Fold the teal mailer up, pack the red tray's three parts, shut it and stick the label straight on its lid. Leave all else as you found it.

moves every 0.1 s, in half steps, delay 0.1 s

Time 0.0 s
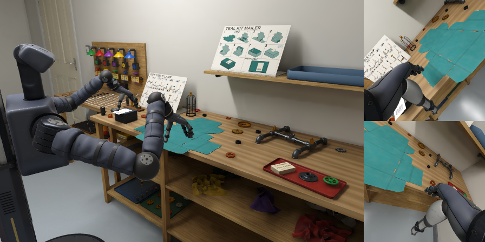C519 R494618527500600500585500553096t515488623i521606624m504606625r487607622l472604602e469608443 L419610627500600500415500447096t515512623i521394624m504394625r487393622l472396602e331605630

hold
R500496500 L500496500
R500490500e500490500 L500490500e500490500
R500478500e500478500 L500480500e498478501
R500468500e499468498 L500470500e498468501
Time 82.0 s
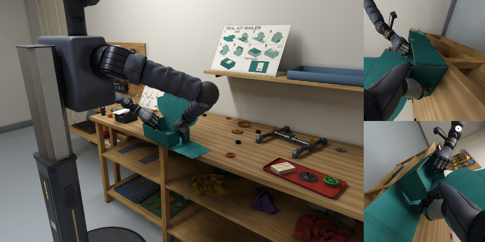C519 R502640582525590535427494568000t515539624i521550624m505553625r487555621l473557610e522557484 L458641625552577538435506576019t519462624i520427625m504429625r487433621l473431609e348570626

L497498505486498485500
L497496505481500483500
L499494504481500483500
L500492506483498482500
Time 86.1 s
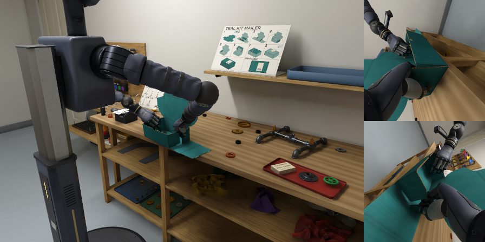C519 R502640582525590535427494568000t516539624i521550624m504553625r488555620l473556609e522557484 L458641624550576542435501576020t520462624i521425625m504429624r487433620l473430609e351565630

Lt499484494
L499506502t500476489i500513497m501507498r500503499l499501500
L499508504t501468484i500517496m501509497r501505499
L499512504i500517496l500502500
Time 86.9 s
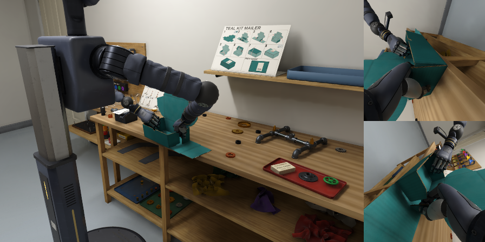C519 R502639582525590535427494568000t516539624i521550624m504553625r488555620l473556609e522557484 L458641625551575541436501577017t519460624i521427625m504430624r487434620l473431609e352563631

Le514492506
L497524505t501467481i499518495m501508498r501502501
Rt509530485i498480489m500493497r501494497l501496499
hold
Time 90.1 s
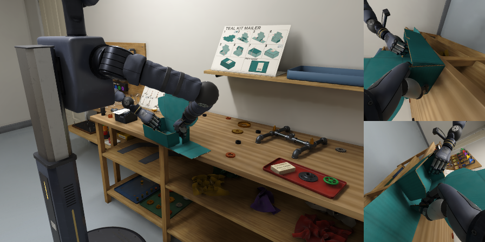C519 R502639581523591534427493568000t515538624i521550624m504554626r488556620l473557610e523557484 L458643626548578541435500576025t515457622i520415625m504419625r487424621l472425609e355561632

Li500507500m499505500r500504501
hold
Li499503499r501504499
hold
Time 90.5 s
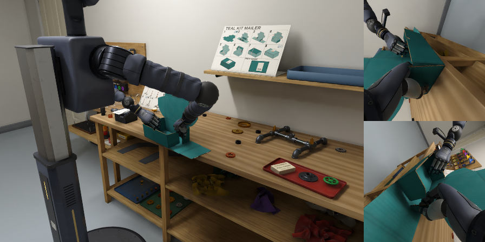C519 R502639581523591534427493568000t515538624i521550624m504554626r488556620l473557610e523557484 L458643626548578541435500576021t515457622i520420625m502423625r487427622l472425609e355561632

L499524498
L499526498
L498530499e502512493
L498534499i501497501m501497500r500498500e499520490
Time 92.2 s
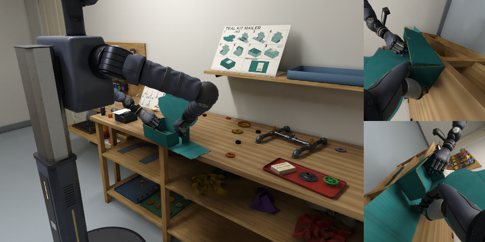C519 R502639581523591534427493568000t515538624i521550624m504554625r488556621l473557610e522557484 L458644625547579540435500576028t515462624i521419626m504419625r488424622l473430609e356562632

L496520499507506494500t502481493i500510499m500506499r500502499
L496518501t504469485i500517497m500510498r500503499
Lt504470484i500518497m500509498
L498518499t504470483i499517496m500508498r500504500l500502500
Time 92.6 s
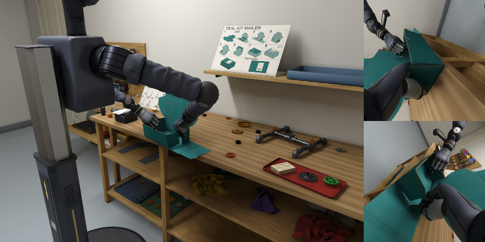C519 R502639581523591534427493568000t515538624i521550624m504554625r488556620l473557609e523557484 L458644625547579539437500577018t516458622i521424625m504425624r488426621l473422609e356562632

Lt504470484i499515496r500504500l500503500
Li499515496m500506499r500504500l500504500
Lt504470484r500504500
Lr500501500
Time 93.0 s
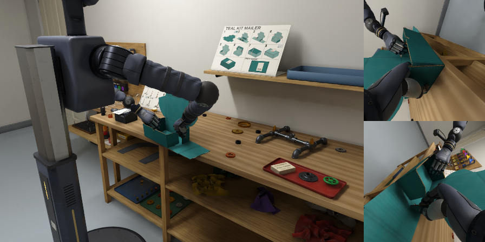C519 R502639581523591534427493568000t515538624i521550624m504554625r488556621l473557610e523557484 L458643627547578541436498577012t516455622i521428625m504429624r488430621l473425609e356561632

Lr500498500
Lt503471483r500497500
Lr500499500
Lt503470483i500515496m500507498r500504499l500502500
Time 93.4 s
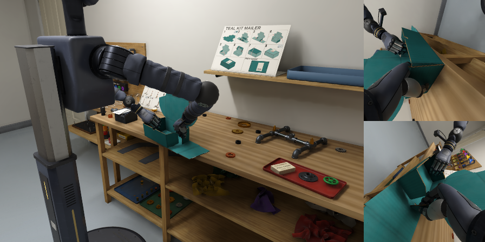C519 R501639581523591534427493568000t515538624i521550624m504554625r488556621l473557610e522557484 L458643628547578542437496577011t517454622i521429625m504429624r488429621l473426609e356561632

L497518480500506492500
hold
L495518483r500503500
hold
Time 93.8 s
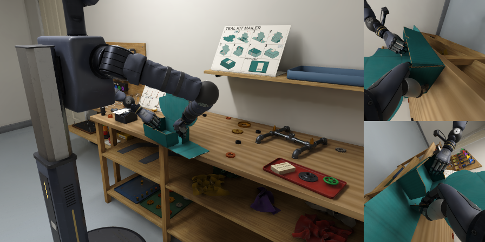C519 R501639581523591534427493568000t516538624i521550624m504554625r488556621l473557609e523557484 L458643627547579540436499577010t515455623i521430625m504430624r488431621l473428609e356561632

Lr500503500
Rt506516494i499490495m500496498l499497499 Lt505469482r500502500
R505508505t507527487i499484492m500493496r500498499 L496516485r500501500
R505510503501502498500t507533483i498482490m500491495r500497499l499496499 L497514488502508493500
R505510503503502497500i499481490 L498508492502510493500
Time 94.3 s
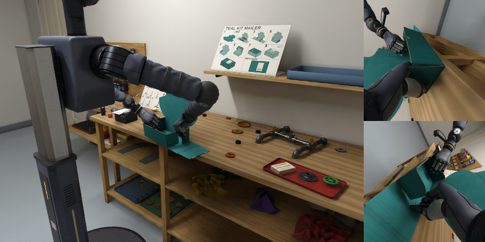C519 R501639581523591534427494568000t516538624i520550624m504553625r488556621l473557609e523557484 L458643627547579540436499577010t515455623i521430625m504430624r487431621l473428609e356561632

R505510503505502496500l499496499 L498504494500510494500
R504512501503502497500 L499504496497510488500t504469482
R504512501501502498500r501497499l500495499 L499502498489506484500
L498502499484504481500r500499500
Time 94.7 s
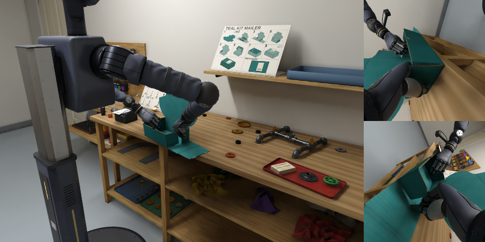C519 R501639581526590536427494568000t515539624i520550624m503553625r487556621l471557610e522557483 L459643627549578539439500579010t517456623i522430625m504431624r487432621l473428609e354564631

L497502497478504481500m500505498
L495500497478506479500t502467481i499512497r500500499
Ri499480489m502491496l501494498 L495500497480506479500t502466480i499511497m500504499r500502499
L496500499484508481500t502465479i499509497r500503499
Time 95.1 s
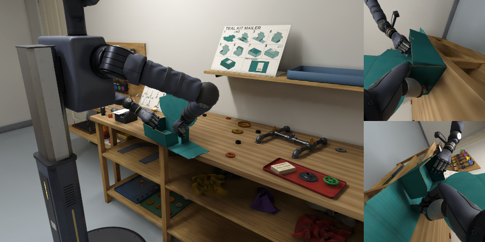C519 R501639581526590536427494568000t515539624i520550624m503553625r488556621l471557610e522557483 L459643628555577532438512577011t517458624i522433624m504432624r487431621l473428609e349572625

L499500496489508484500t502464479i499511497m500506498r501504499l500503500
R506512500502502499500 L499500498494508487500m500507498
Lt503463479l500502500
R506512500500502500500 Lm500505498
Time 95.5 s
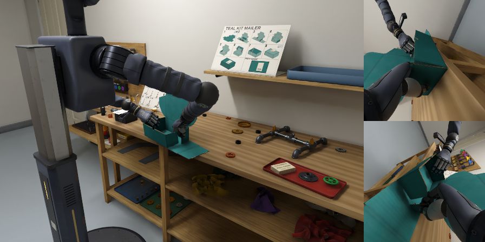C519 R501639582526589536427494568000t515539624i520550624m504553625r488556621l472556610e522557483 L458643627559577526439521576009t516457624i521434624m504432624r488430621l473428609e347577621

Li500509497
Lm500505498
Rt507531484r500497499l502494498
hold
R506512500502502499500 L501500498502506493500
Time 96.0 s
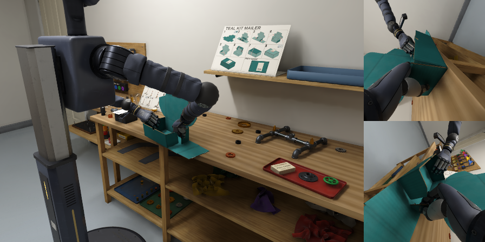C519 R501639582526589536426494568000t515539624i520550624m505553625r488556621l472556610e522557483 L458642628559576526439521576009t516457624i522434624m504432624r488431621l473428609e347577621

R506512498501502498500 L501500498507506496500t503462478
R506514498503502497500 L503500495513508501500t503463478e503488510
R506516498505502495500 L503502495516508504500m500506498l500502500
R506516498 L504502493516506506500i499510497r500504499
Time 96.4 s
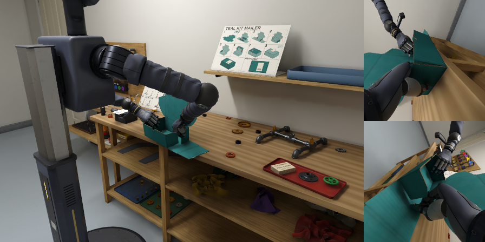C519 R501640581528588537426495567000t516539624i520550624m505553625r488555621l472556610e522558482 L458642628557577529439515578007t517455624i522434624m504432624r488431621l473429609e348574624

R508514498503502497500 L504502493516506506500t502466479i499511497l500502500
L506502490516504504500t502466480i499513496m500508497
L506502492513502503500t501467480i499514496l500502500
Lt501468481r500504500
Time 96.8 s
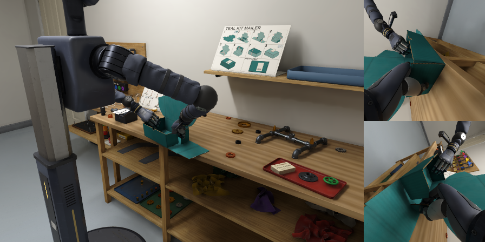C519 R501640582530587539426495567000t515539624i520550624m505553625r488555621l472555609e521560480 L457642628551578536440503580005t517452623i521432624m504432624r488432621l473431609e351566629

L505504495l500502500
hold
Rl503495498 Li500515495m501508497r500505499
hold
hold
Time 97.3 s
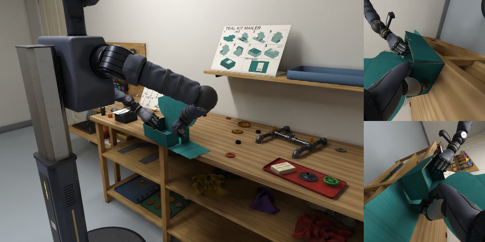C519 R501640582530587539426495567000t515539624i520550624m505553625r488555621l472555609e521560480 L457642628550578537441500580004t517451623i521432625m504432624r488433622l473433609e352564630

Rt503516494i500489495m500496498r500499499l501498499
R503512497t500501500i500499500m500499500r500499500l499500500 Lt500468480i499515496l499500500
Rt500499500i500502500m500502500r500502500l500502500
Rt500498500i499503500m500503500r500503500l500503500
Rt501498500i500504500m500504500r500505500
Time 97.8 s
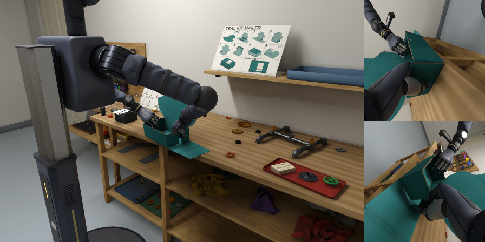C519 R501640581531587539427495568000t514537624i521551624m504553625r487555621l471556609e521561480 L458642627550578537441500581004t517451623i521432625m504432624r487433621l472433609e352564630

Rt501493500i500509501m500509500r500508500l500509500
Rt500487500i500515501m500513500r500510501l501510500
Rt500490500i500513501m500511500r500509501l501509500
Rl500507500 Lt499468480l500499500
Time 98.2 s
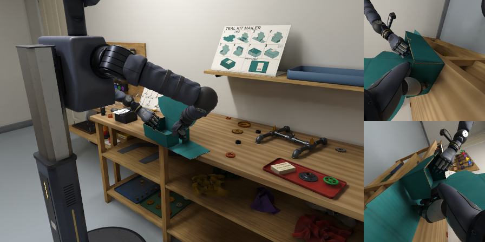C519 R501641581530587539427495568016t515530624i521560625m504563625r487564621l472565609e521561480 L458642627551578537441500581004t517451623i521432625m504432624r487433621l472433609e352564630

Ri500503500
Rr500501500
Ri500501500
Ll500501500
R502498499
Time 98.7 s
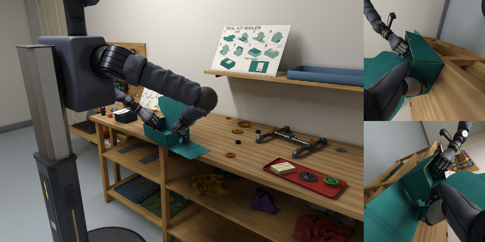C519 R501641581530587539427495568030t515524624i521569625m504569625r487570621l472572609e521561480 L458642627551578537441500581004t517451623i521432625m504432624r487433621l472432609e352564630

R500496500499502502500
R498494499497502503500
R493496498495502505500
R490496494493504506500
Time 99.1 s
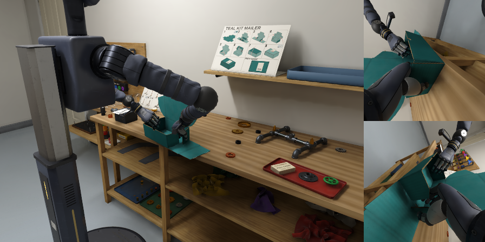C519 R501640581529588538428495569030t515524624i521569625m504569625r487570621l472572609e521561480 L458642627551578537441500581004t517451623i521432625m504432624r487433621l472432609e352564630

R486496494492506508500
R483496492491506511500
R483496490491506513500
R482498488489506513500
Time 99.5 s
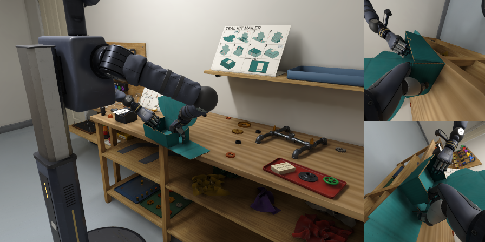C519 R497639579525592531431494572030t515524624i521569625m504569625r487570621l472572609e521561479 L458642627551578537441500581004t517451623i521432625m504432624r487433621l472432609e352564630

R482498488489508513500 Lt498468481r501505499
R481498491489508513500
R481496491489508513500
R481496491489506511500
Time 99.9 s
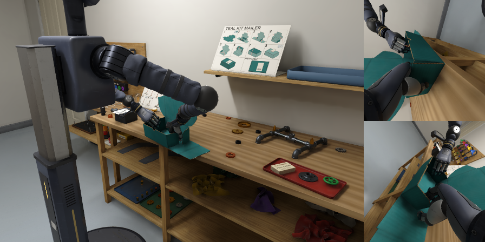C519 R493639576517596523435493576030t515524624i521569625m504569625r487570621l472572609e521560479 L458642627551578537441500581004t516451623i521432625m504432624r488433622l472432609e352564630

R485498492491506511500
R490498494492504508500
R495500495495504505500
R498500499
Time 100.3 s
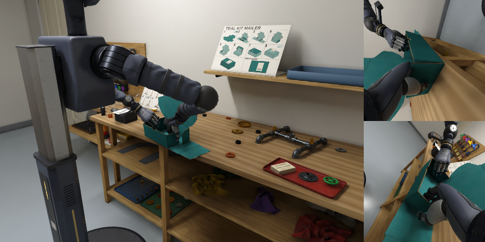C519 R490638574511598516439494579030t515524624i521569625m504569625r487570621l472572609e521560479 L458642627551578537441500581004t516451623i521432625m504432624r488433622l472432609e352564630

hold
hold
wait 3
R498498501
R498498499
